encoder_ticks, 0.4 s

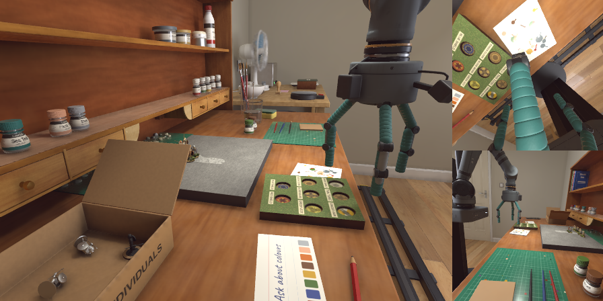R joints 52 -80 9 133 -12 44 17, 377 -3 41, 0 0 -100, 0 -100 0, 128. Torso joints 604. Base. Camera 489 491 245, 28 -90 -32, -96 -29 -2
2638,1132,2152,3563,1917,2548,2245,128,604,0,0,2048

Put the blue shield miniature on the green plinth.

2640,1131,2150,3565,1919,2546,2244,128,604,0,28,2048
